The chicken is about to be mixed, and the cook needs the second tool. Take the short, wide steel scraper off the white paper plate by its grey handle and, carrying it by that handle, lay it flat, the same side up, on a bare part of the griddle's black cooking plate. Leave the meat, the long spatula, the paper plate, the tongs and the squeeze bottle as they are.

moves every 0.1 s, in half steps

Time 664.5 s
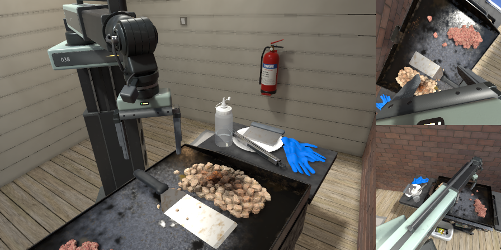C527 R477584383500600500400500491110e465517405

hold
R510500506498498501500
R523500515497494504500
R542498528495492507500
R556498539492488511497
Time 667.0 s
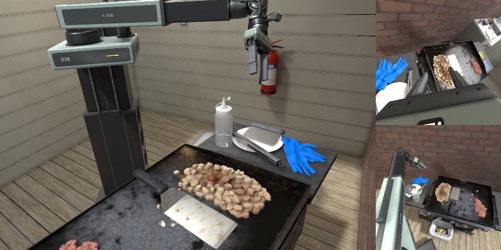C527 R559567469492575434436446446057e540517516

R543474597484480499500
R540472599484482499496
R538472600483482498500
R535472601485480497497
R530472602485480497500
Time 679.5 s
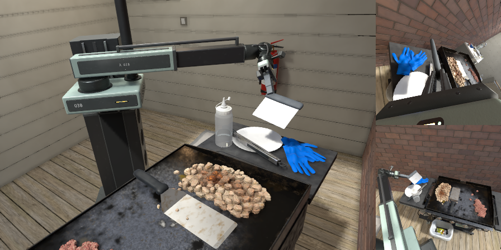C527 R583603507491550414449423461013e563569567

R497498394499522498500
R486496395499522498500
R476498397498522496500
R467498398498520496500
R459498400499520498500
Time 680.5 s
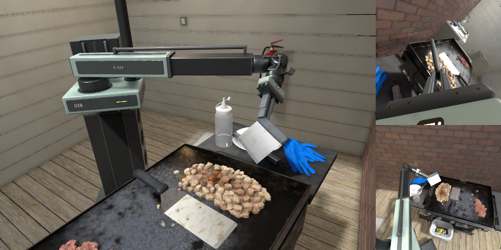C527 R560604455460551424435426485013e563569515

R425498424499520498500
R419498427499520498500
R417498431499520498500
R414498434499520498500
R410498439499520498500
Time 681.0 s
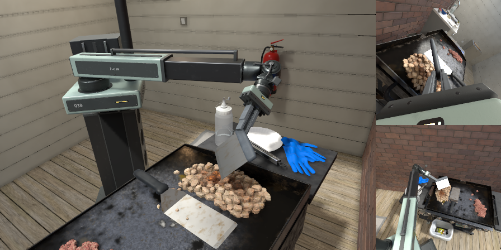C527 R537604437448552432431427497013e550569494

R407498442498520496500
R407498447496520497500
R404498450497520499500
R402498454499520498500
R401498457499520498500
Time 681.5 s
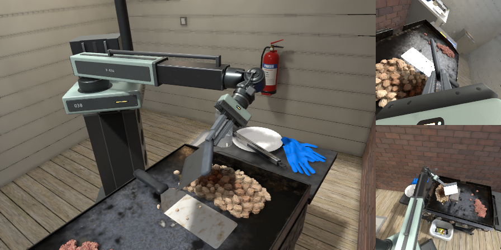C527 R510605424437553442430429511013e532569477

R400498459497520499500
R397498461497520499500
R397498466498522501500
R396498468498522501500
R398500472496522497500
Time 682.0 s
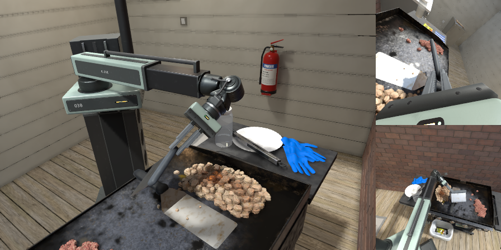C527 R482605415428553455433430526013e512569462

R396504473495522496500
R399510474494522489500
R402516476492522484500
R417522482486520478500
R435526487484516474500
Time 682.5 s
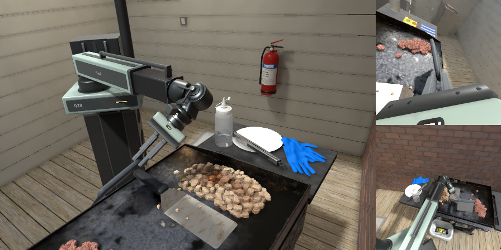C527 R456610410429561465430444544013e489569452

R455528492481510472500
R470526495480506470500
R484522499480504470500
R491520500480502470500
R496514502482500473500
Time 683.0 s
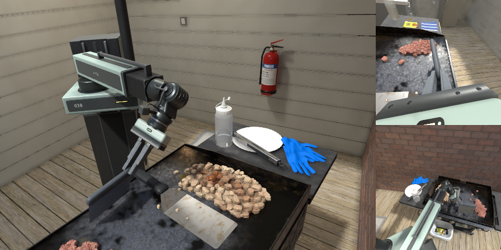C527 R450617409445571455421474556013e472569457

R498508501484500479500
R500504500489500483500
R498502501492500488500
hold
hold
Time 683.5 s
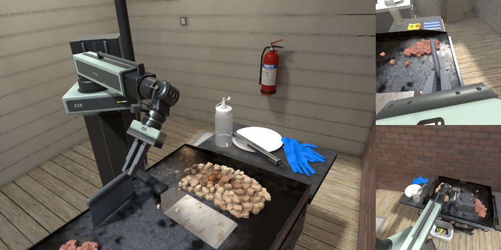C527 R450618409454573449419488557013e465569462

hold
R500498500
R500498500500500500506
R500500500500502500500
R498502501502502499500
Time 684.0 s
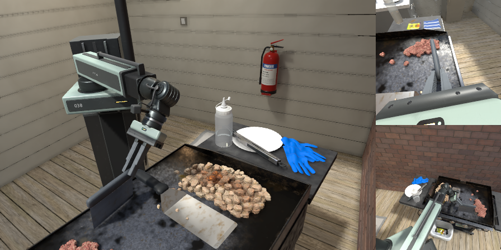C527 R450618409453573450419488558013e465569462

R498504501
R499506503503500496500
R499510503504502495500
R498512501507502496500
R498516501509502495500
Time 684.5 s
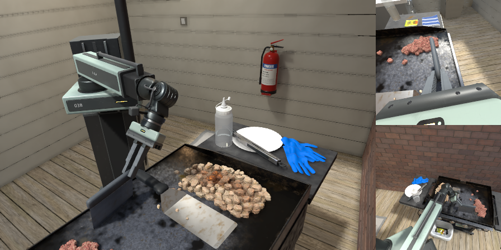C527 R450620410455576453419488558014e464569461

R496518502511500494506
R496514502508500494500
R500510500
R510508493506502499500
R521510484509502500500
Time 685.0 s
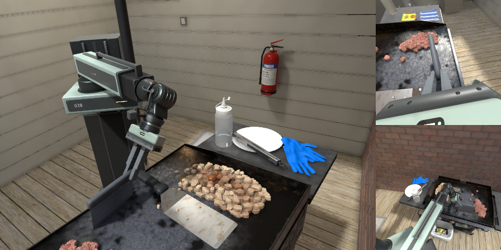C527 R451623409456580458420486558014e464569458

R529516478512502496500
R533516476513502495500
R529516478512502494506
R524516481511500490506
R516514487508500489506
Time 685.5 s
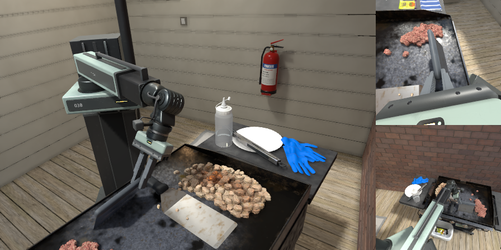C527 R457626404459585468420483557019e470569446

R512510492505500493506
R508508494503500496506
hold
R502502499498500496506
R500502500
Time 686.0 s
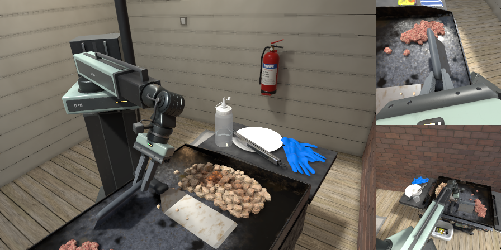C527 R459627403460586469420484557020e470569444

R500500500500500500500
hold
hold
hold
R500498500500500500500
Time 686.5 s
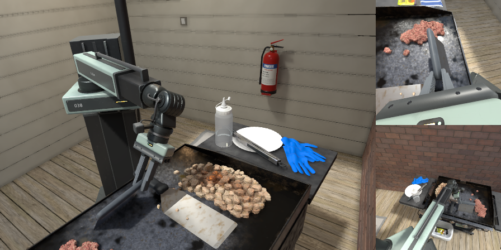C527 R458627403459586469420483558020e471569444

hold
hold
hold
hold
hold
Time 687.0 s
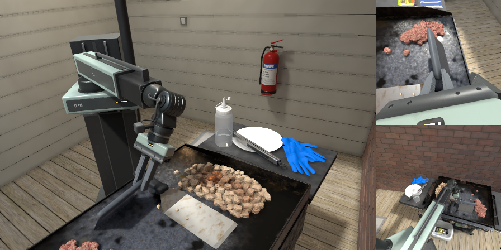C527 R458627403459586469420482558020e471569444

hold
hold
R500502500
R500512500e498512501
R500528500e498528501
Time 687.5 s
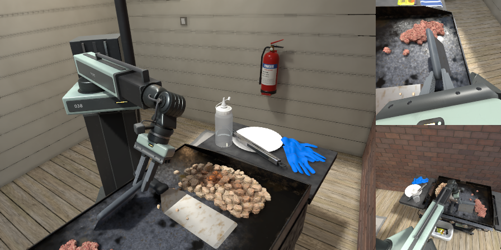C527 R458628403459586469420482557022e471570444

R500546500499500498505e495540498
R502556499498500496490e490546498
R501562497497500495490e486546498
R498562496e483546502
R497550499e488544506
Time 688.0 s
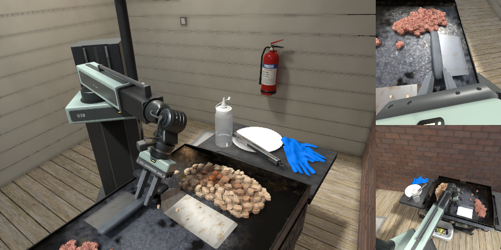C527 R459641403459587471420481557028e471582443

R498532501e497536511
R500512500
hold
hold
hold
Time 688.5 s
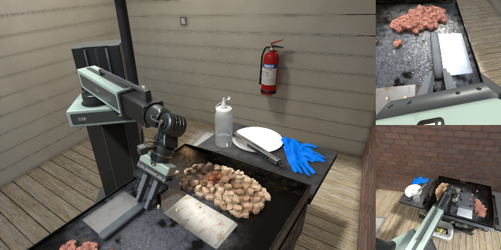C527 R458644403459586469420483557027e471587444

R502498499500500500500
R502500499500500500516
hold
hold
hold
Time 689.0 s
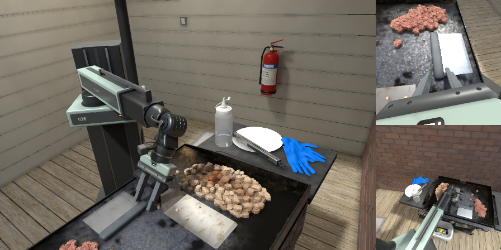C527 R459644403459586469420483557043e471587444

hold
hold
R500496500498500501500
R500490500493498504500
R502482499488498508500
